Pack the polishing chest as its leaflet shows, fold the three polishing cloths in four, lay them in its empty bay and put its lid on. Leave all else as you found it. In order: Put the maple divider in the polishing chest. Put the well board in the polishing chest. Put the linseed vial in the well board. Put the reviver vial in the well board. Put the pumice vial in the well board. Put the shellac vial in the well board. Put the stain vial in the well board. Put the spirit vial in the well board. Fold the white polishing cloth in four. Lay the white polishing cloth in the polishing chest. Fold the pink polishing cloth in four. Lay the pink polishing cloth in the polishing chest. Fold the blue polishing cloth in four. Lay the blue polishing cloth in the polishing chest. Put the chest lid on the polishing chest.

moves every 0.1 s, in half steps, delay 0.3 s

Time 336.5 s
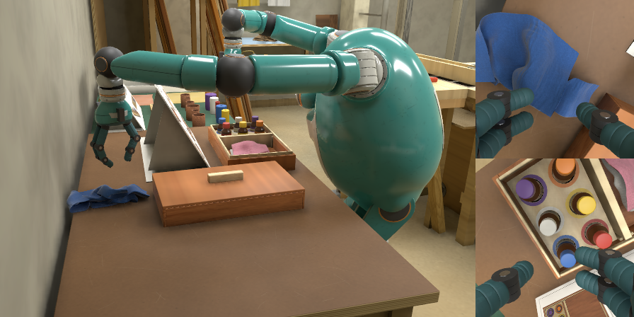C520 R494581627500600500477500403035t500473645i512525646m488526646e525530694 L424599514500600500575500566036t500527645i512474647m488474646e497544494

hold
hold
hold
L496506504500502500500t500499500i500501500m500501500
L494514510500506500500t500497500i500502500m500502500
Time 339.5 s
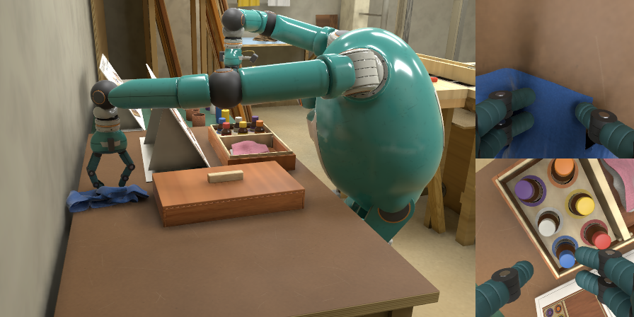C520 R494581626500600500477500403035t500473645i512525646m488526646e525530694 L417621522499600499591502541035t500527645i512475647m488475646e491555511

L500504500
L500506500
L500506500
L500506500
L500506500
L500506500
L500506500
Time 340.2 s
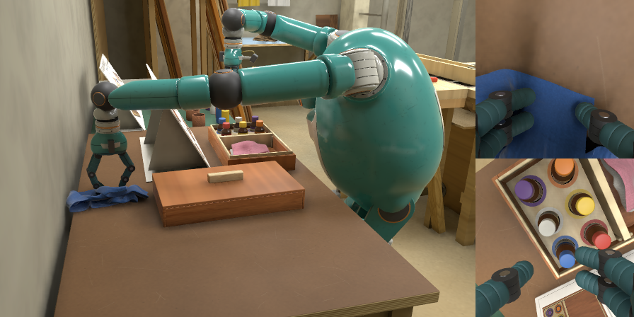C520 R494581626500600500477500403035t500473645i512525646m488526646e525530694 L417622522499600499591502541035t500527645i512475647m488475646e491556511

L500506500
L500506500
hold
hold
L498506500t500496500i500505500m500504500
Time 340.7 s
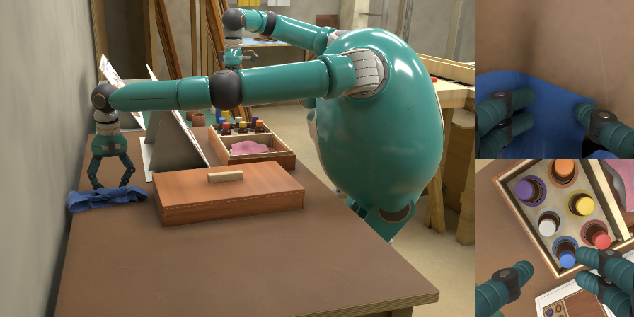C520 R494581626500600500477500403035t500473645i512525646m488526646e525530694 L417623522499600499591502541034t500526645i512475647m488475646e491556512

hold
Li500505500m500504500
Lt500496500i500505500m500504500
Li500505500m500504500
Lt500497501i500505500m500504500
Lt500497501i500505500m500504500
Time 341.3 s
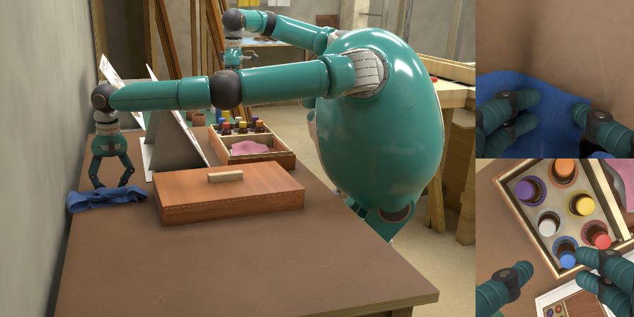C520 R494581626500600500477500403035t500473645i512525646m488526646e525530694 L417623523499600499591501541024t500521645i512481647m488479646e491556512

L500506498t500497501i500505500m500504500
Lt500496500i500505500m500504500
Lt500496500i500505500m500504500
L498506498t500496500i500505500m500504500
Lt500497501i500505500m500504500
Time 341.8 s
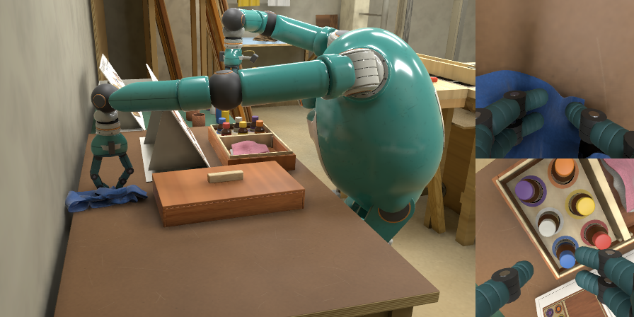C520 R494581626500600500477500403035t500473645i512525646m488526646e525530694 L417623523499600499591501541014t500517645i512488647m488484646e491556512

Lt500497501i500505500m500505500
Lt500497501i500505500m500505500
Lt500496500i500505500m500505500
Lt500496500i500505500m500505500
L500508498t500496500i500505500m500505500
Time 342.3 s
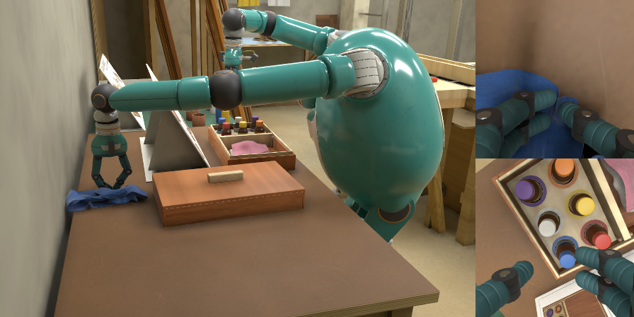C520 R494581626500600500477500403035t500473645i512525646m488526646e525530694 L417623523499600499591502541001t500511645i512494647m488491647e491556512

L500508498t500499500m500505500
L500508498i500502499m500506500
Lt500494497i500506497m500505497
Lt500483492i500514493m500512493
L502506500t500475486i500521489m500519489
Lt500472484i500523487m500520489
hold
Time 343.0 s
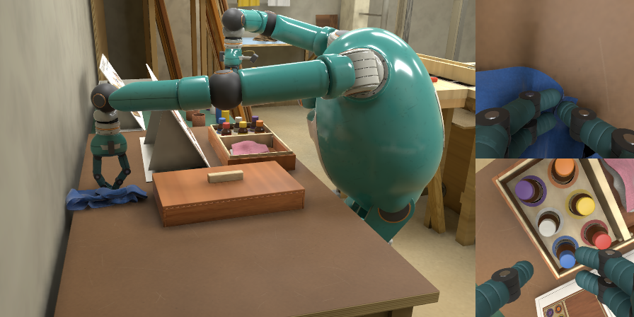C520 R494581626500600500477500403035t500473645i512525646m488526646e525530694 L416623522498600499591502541000t500510646i512497648m488495647e491556512

L500506498t500474485i500522488
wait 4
L500508498
hold
hold
hold
L500506498
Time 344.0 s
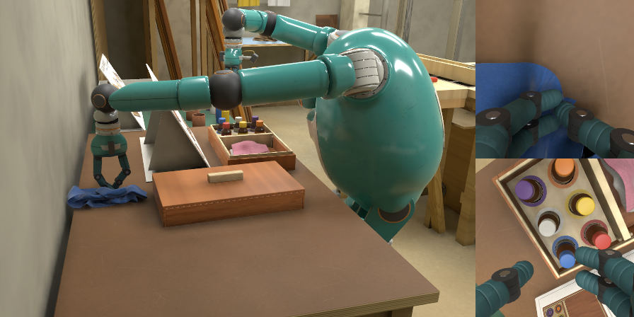C520 R494581626500600500477500403035t500473645i512525646m488526646e525530694 L416623522498600499591502541000t500508645i512498647m488497645e491556512

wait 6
L502496498
L504492496
L506482492
L508472492
L508466492
L510468494
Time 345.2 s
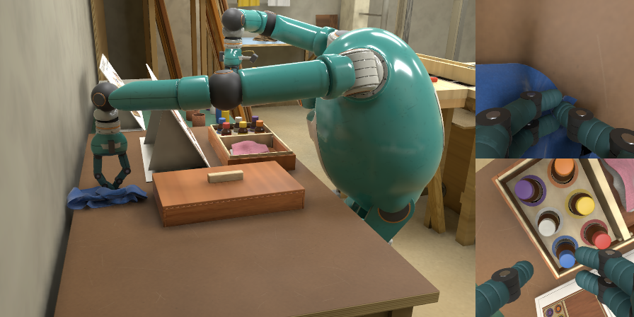C520 R494581626500600500477500403035t500473645i512525646m488526646e525530694 L417621522499600499591502541000t500508645i512498647m488498645e491555509

L510470492
L510470490
L512470488
L512470488
L512470488
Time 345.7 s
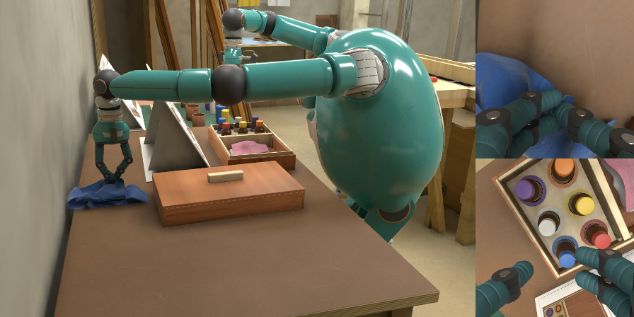C520 R494581626500600500477500403035t500473645i512525646m488526646e525530694 L420612519498600499591502541000t500508645i512498647m488498645e493550502

L512472488
L510478490
L508484494
hold
L500498500
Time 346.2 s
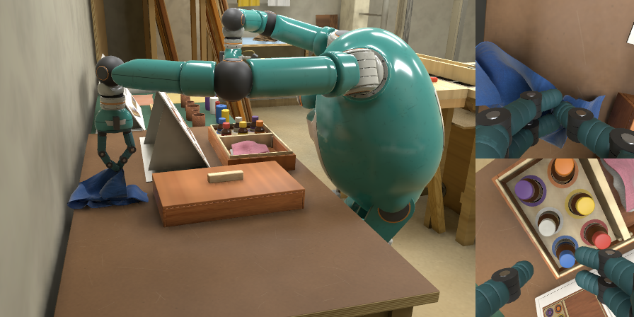C520 R494581626500600500477500403035t500473645i512525646m488526646e525530694 L423604516498600499591502541000t500508645i512498647m488498645e496547496

hold
hold
hold
L504488498
L506474494500500502500
L510456492500500506500
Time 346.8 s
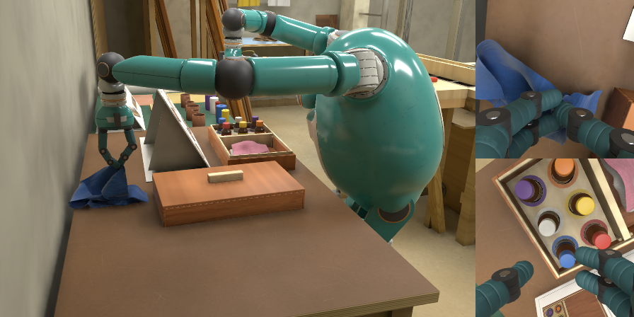C520 R494581626500600500477500403035t500473645i512525646m488526646e525530694 L423603516498600499591502541000t500508645i512498647m488498645e496546495

L514446491500500506500
L514440489500500506500
L514442489500500506500
L514442491502500506500
L516442491502500506500
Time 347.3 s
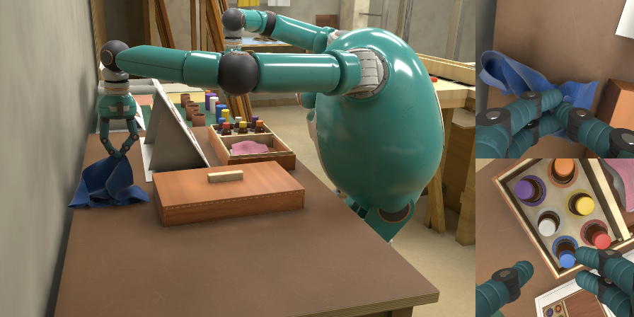C520 R494581626500600500477500403035t500473645i512525646m488526646e525530694 L426592514494600498591506541000t500508645i512498647m488498645e499540489

L516442493500500506500
L518442493500500506500
L520444493500500506500
L522444495500500506500
L524444495500500506500
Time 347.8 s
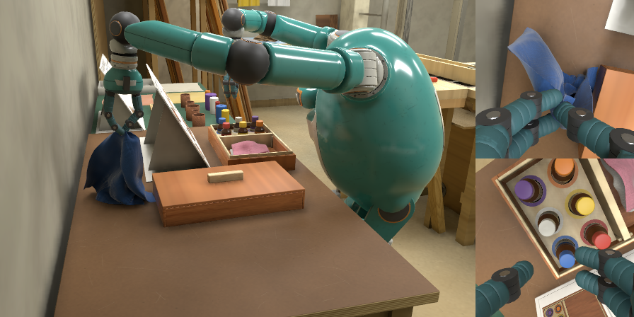C520 R494581626500600500477500403035t500473645i512525646m488526646e525530694 L430576512488599499591512541000t500508645i512498647m488498645e504534483

L526444497
L528446497500500504500
L528446497500500506500
L530446497500498506500
L530446499500500504500
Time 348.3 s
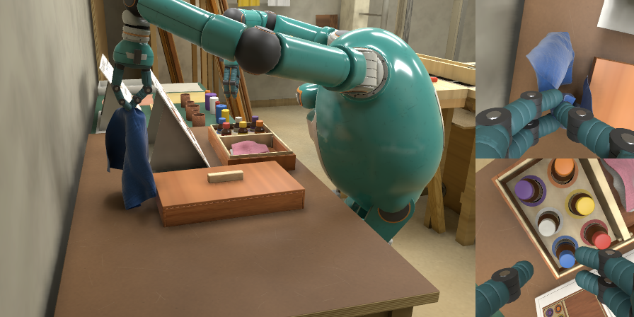C520 R494581626500600500477500403035t500473645i512525646m488526646e525530694 L436561510483598498590517541000t500508645i512498647m488498645e510528478

L530446499500500504500
L528446499500500506500
L530446499500500506500
L530448499500500504500
L524458499500500504500
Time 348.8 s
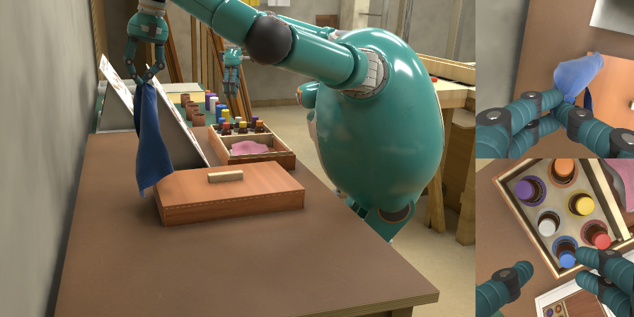C520 R494581626500600500477500403035t500473645i512525646m488526646e525530694 L444546509477597498589522541000t500508645i512499647m488498645e514522475

L516470499e512480494
L508484498
L502494500
L498504500500500500500m500517491
hold
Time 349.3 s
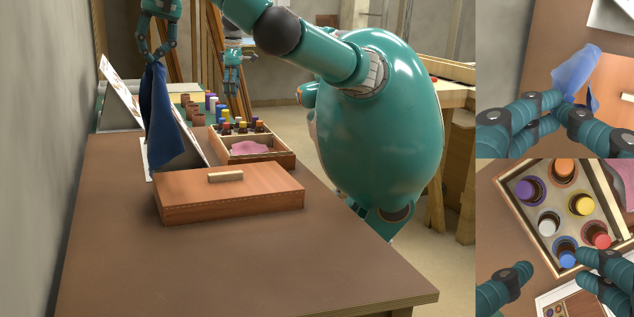C520 R494581626500600500477500403035t500473645i512525646m488526646e526530694 L450534509473596498588526541000t500508645i512499647m488498645e518518474

hold
hold
hold
hold
hold
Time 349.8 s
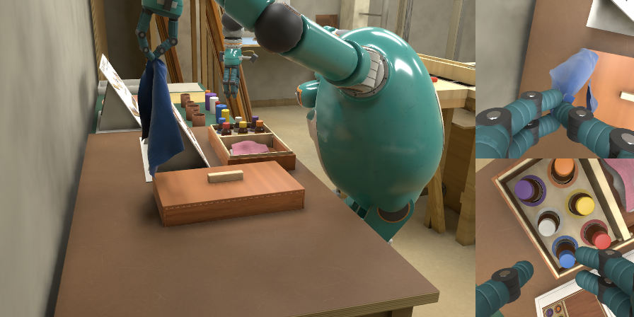C520 R494581626500600500477500403035t500473645i512525646m488526646e525530694 L450534509473596498588526541000t500508645i512499647m488498645e518518474

hold
hold
hold
hold
hold
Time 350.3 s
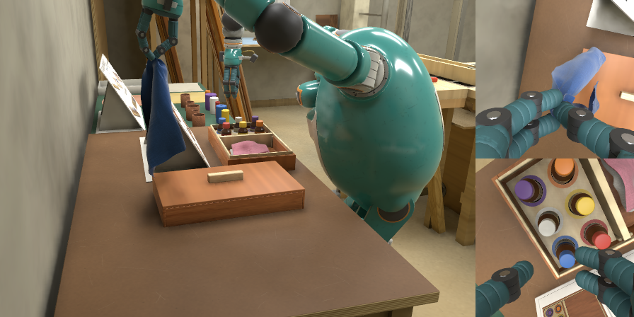C520 R494581626500600500477500403035t500473645i512525646m488526646e525530694 L450535509473596498588526541000t500508645i512499647m488498645e518518474

hold
hold
hold
hold
hold
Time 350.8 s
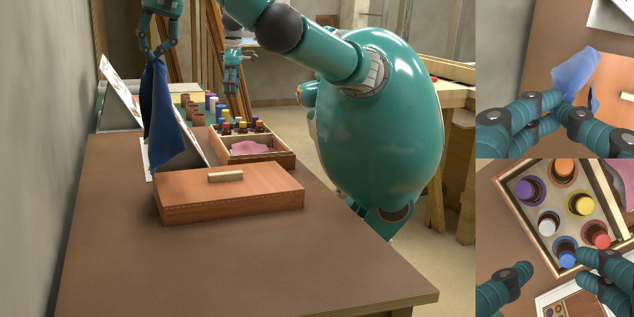C520 R494581626500600500477500403035t500473645i512525646m488526646e525530694 L450535509473596498588526541000t500508645i512499647m488498645e518518474

hold
hold
hold
hold
hold
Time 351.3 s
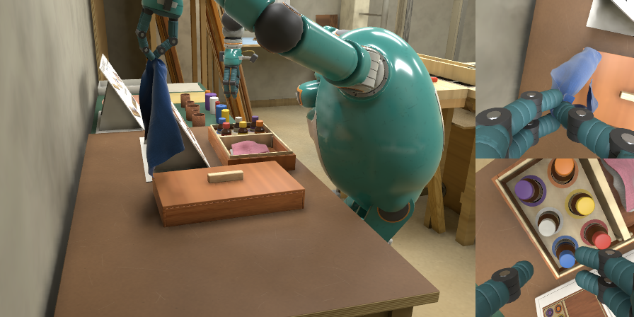C520 R494581626500600500477500403035t500473645i512525646m488526646e525530694 L450535509473596498588526541000t500508645i512499647m488498645e518518474

hold
hold
hold
hold
hold
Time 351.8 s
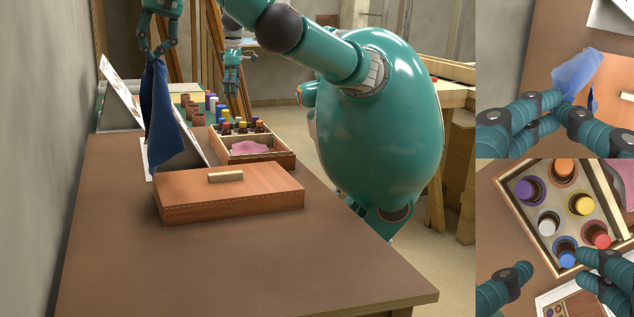C520 R494581626500600500477500403035t500473645i512525646m488526646e525530694 L450535509473596498588526541000t500508645i512499647m488498645e518518474

hold
B499502501
B498505504
B497510508
B495514511
B493519514
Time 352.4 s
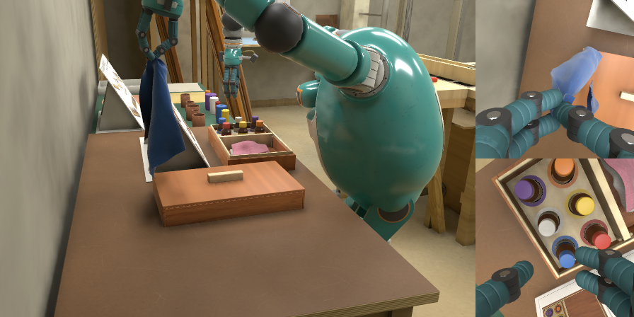C520 R494581626500600500477500403035t500473645i512525646m488526646e525530693 L450534508473596498588526541000t500508645i512499647m488498645e519518472

B492523518
B491526521
B489529523
B488532524
B488534526
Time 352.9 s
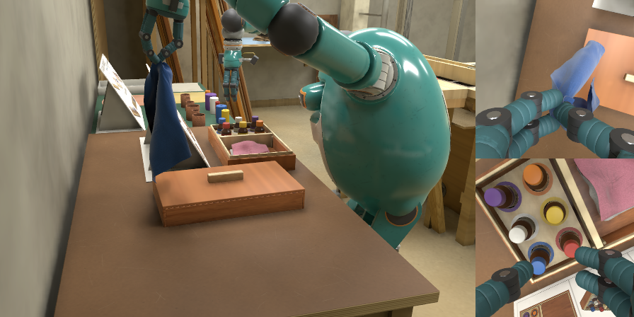C520 R494581610500600500482500402035t500473645i512525646m488526646e521530678 L457534491473596496585526545000t500508645i512499647m488498645e528518457

B487536528
B486537529
B486537529
B486537529
B487536528
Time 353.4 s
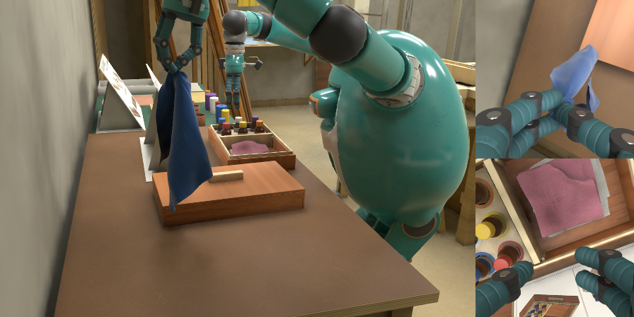C520 R497581578500600500493500400035t500473645i512525646m488526646e517530650 L472535456474596493580526554000t500508645i512499647m488498645e545518432

L500500502 B487535527
B488533526
B489530524
B490527521
B491524519
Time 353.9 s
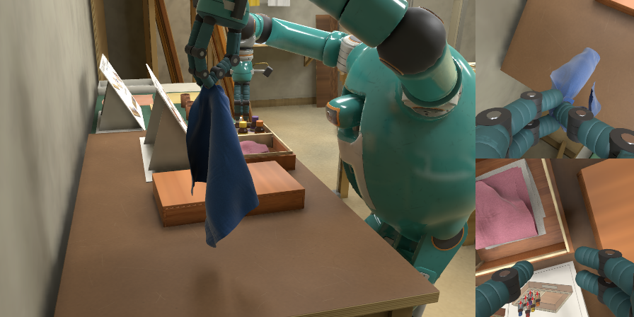C520 R503581548500600500503500400035t500473645i512525646m488526646e515530622 L492535424474596491574526563000t500508645i512499647m488498645e567518408

B493520516
B495516512
B496512509
B497507506
hold
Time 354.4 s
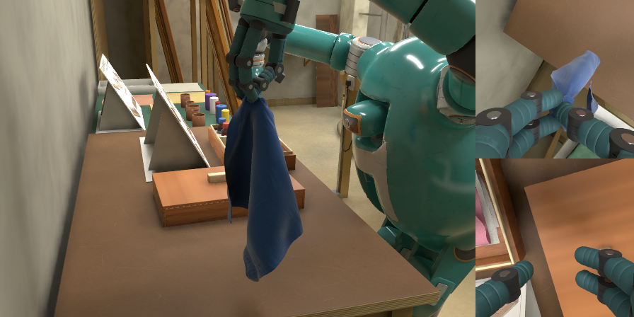C520 R508581531500600500510500400035t500473645i512525646m488526646e515530604 L505535405475596489570526567000t500508645i512498647m488498645e581518393

hold
hold
hold
hold
hold
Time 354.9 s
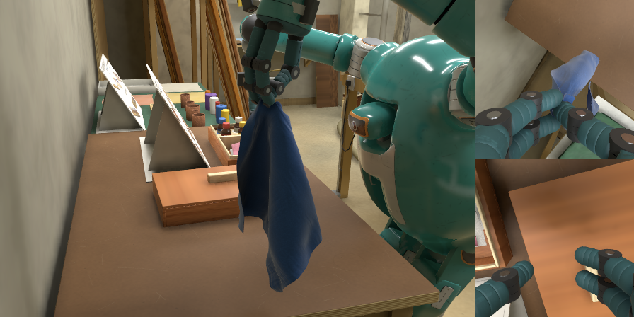C520 R509581527500600500511500401035t500473645i512525646m488526646e516530602 L508534402475596489569526568000t500508645i512498647m488498645e583518392

hold
hold
hold
hold
hold
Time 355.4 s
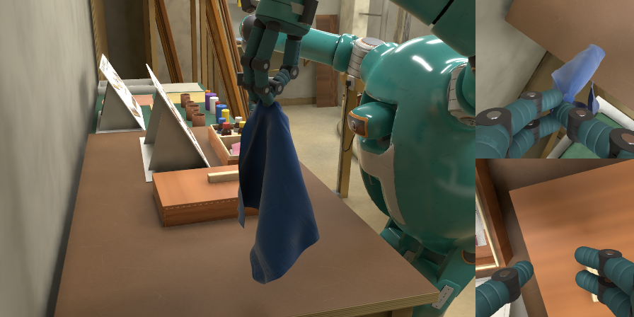C520 R509581527500600500511500401035t500473645i512525646m488526646e516530602 L508535402475596489569526568000t500508645i512498647m488498645e583518392

hold
hold
hold
hold
hold
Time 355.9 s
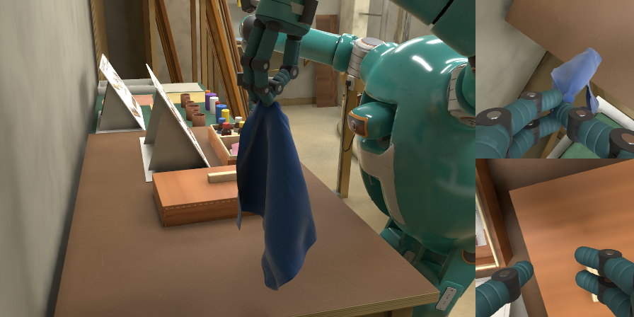C520 R509581527500600500511500401035t500473645i512525646m488526646e516530601 L508535402475596489569526568000t500508645i512498647m488498645e583518392

hold
hold
hold
hold
hold
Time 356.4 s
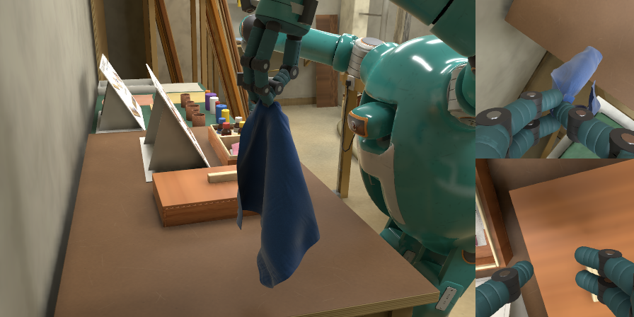C520 R509581527500600500511500401035t500473645i512525646m488526646e516530601 L508535402475596489569526568000t500508645i512498647m488498645e583518392

hold
hold
hold
hold
hold
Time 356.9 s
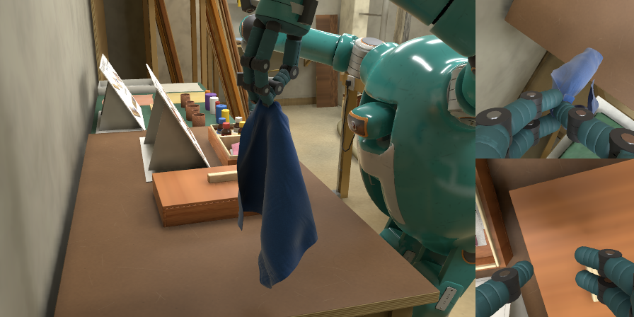C520 R509581527500600500511500401035t500473645i512525646m488526646e516530601 L508535402475596489569526568000t500508645i512498647m488498645e583518392

hold
hold
hold
hold
hold
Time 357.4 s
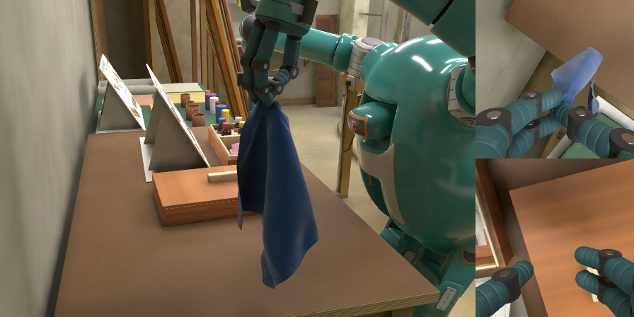C520 R509581527500600500511500401035t500473645i512525646m488526646e516530601 L508535402475596489569526568000t500508645i512498647m488498645e583518392

hold
hold
hold
hold
hold
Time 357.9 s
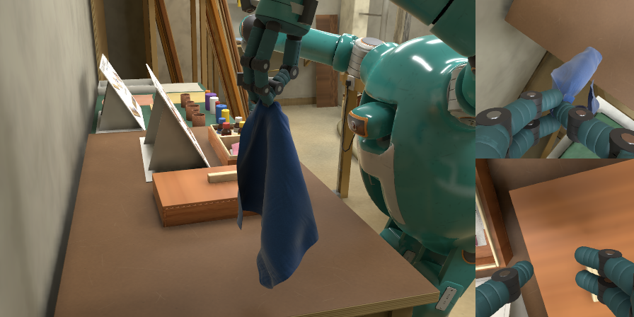C520 R509581527500600500511500401035t500473645i512525646m488526646e516530601 L508535402475596489569526568000t500508645i512498647m488498645e583518392

hold
R502500490496494504500t500505500i500496500m500496500 L500500502
R503500480492488508500 L502500506500502500500
R505502468486482511500t500501500i500500501m500500501 L502500508500504500500
R507504458484476513500t500505498i500496499m500496499 L504500510500506500500
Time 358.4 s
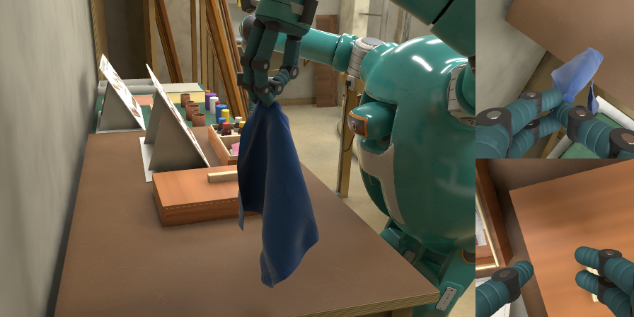C520 R509581527500600500512500401035t500473645i512525646m488526646e516530601 L508535402475596489569526568000t500508645i512498647m488498645e583518392

R510504454481474515500t500501500i500499500m500498500 L504500512500506500500
R508502454479474515500t500504499i500497499m500496499 L502500512498506500500
R508502456479474515500t500507499i500494499m500495499 L502500512498506500500
R508504456481474515500t500498501i500501501m500501501 L504500512500506500500
R508504456481476515500t500497501i500501501m500502501 L504500512500504500500
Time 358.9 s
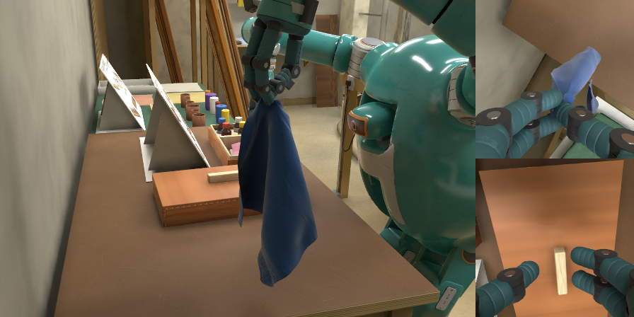C520 R511581515488598482534487407025t500479645i512521646m488521646e515533600 L508535405475596489572526564000t500508645i512499647m488498645e584518391

R508504454481474515500i500503501 L504500510500504498500
R506504454479474515500m500501500 L502500512500506498500
R506504456479474515500 L502500512500506500500
R506504454481474515500 L502500512500506500500
R508506452481474515500e496518494 L504500510500504500500
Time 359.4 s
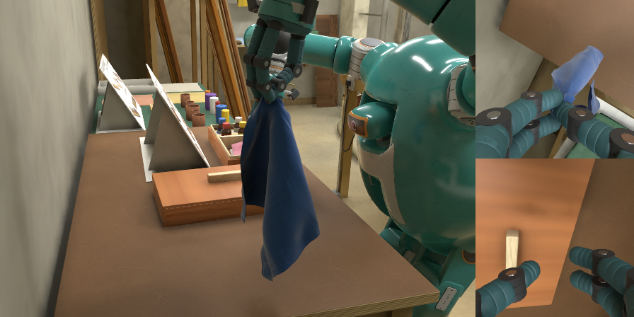C520 R513582504482591464555479419026t500478645i512521647m488521647e514538599 L509535408475596490575526561000t500508645i512499647m488498645e583518392

R506506452481476515500 L504500510498504500500
R504506452481476515500 L504500512498506500500
R506506448479474515500 L502500514500506500500
R506508448479474515500 L502500512500506500500
R504508446481474515500 L504500510500506500500
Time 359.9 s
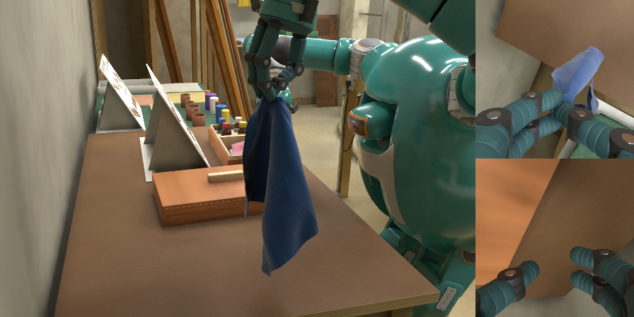C520 R514583491480580444575476439026t500478645i512521647m488521647e512544597 L510535411474596490578527557000t500508645i512499647m488498645e584518392

R504508444481474515500 L504500510500506500500e506494500
R504508444479474515500 L504500510500504500500e506488502
R504508444479474515500 L504498512500504500500e506488502
R504510442481476515500 L502500512500506500500
R502508440481476515500 L502498512498506500500
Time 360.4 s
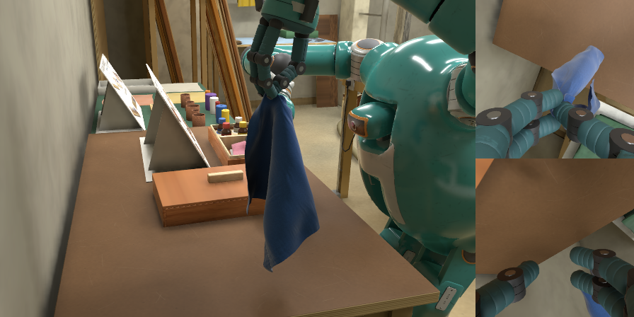C520 R516585475486566426591479464026t500478645i512521647m488521647e511553592 L511535414474596492581527553000t500508645i512499647m488498645e584517392

R502512438479474515500 L504502510498506498500
R502510438479474515500 L504500512500506500500
R502510438481474515500 L502500512500506500500
R504508440481476515500 L502500510500504500500
R502508450484480513500 L502500510500504500500
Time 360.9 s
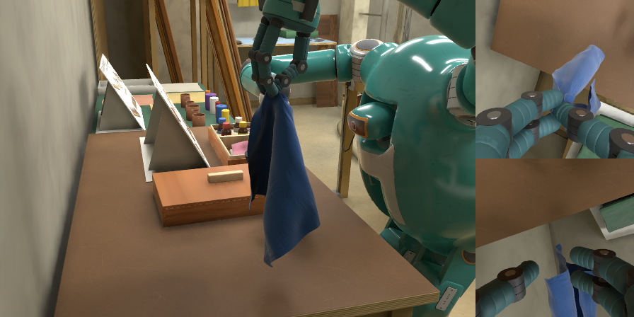C520 R517587457498548412599490492026t500478645i512521647m488521647e511560583 L511534418474596492584527548000t500507645i512499647m488498645e584516392

R501506464490486510500 L502500508500504500500
R499502482
R500502496498498500500
hold
hold
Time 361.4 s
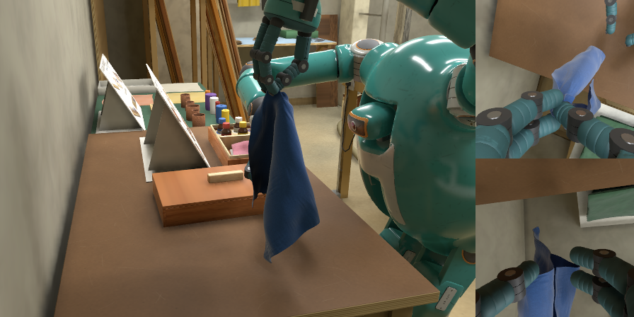C520 R518588445508538408600500509026t500478645i512521647m488521647e511559574 L512534420473596493585527545000t500507645i512499647m488498645e584516392

hold
hold
hold
hold
hold
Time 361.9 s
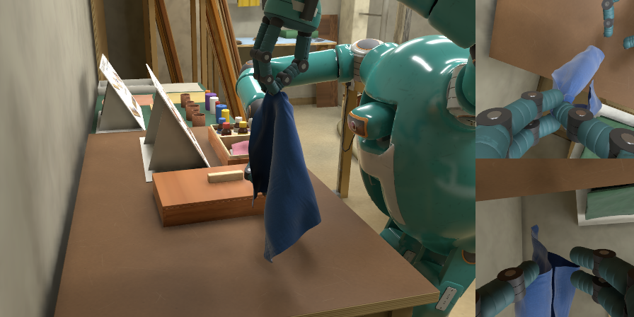C520 R518589445508537408600500509026t500478645i512521647m488521647e511559574 L512535420473596493585527545000t500507645i512499647m488498645e584516392

hold
hold
hold
hold
hold
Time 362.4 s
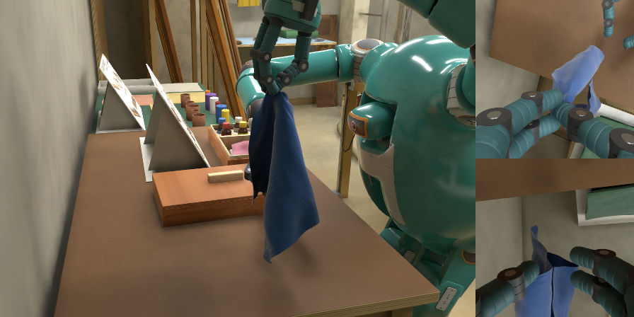C520 R518589445508537408600500509026t500478645i512521647m488521647e511559574 L512535420473596493585527545000t500507645i512499647m488498645e584516392

hold
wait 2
R508498496500504502500
R514496491498510502500e506536496
R520492487496520500500e516568491
R525486483494526500500e525590481
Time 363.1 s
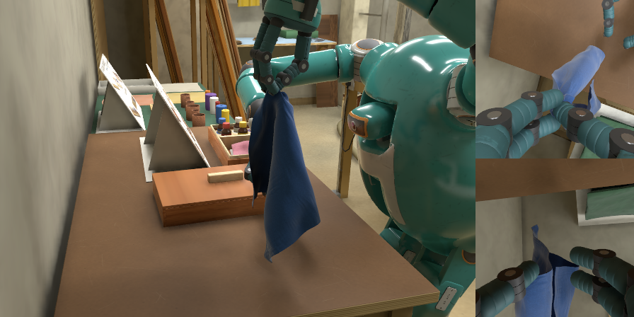C520 R518589445508537408600500508026t500478645i512521647m488521647e511560574 L512534420473596493585527545000t500507645i512499647m488498645e584516392

R523484483494528502500e531592471
R521484481494528502500
R517484479494526502500
R513488476494522502500
R507488472496516502500
